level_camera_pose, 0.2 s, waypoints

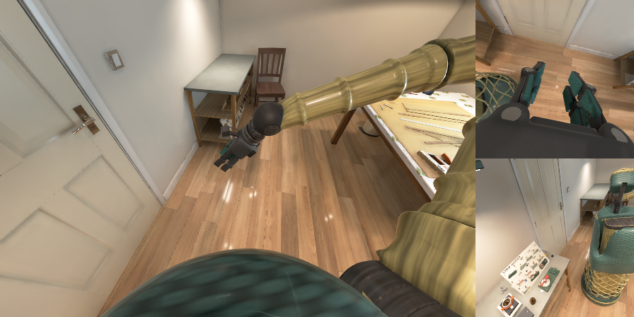R -47 411 401, -56 82 16, 29 1 96, 46. Base. Camera 635, 0 71 70, 100 0 0
R488603350444582516529501596046 B500500500

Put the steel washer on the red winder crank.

R488603350444581516529501596046 B501500505
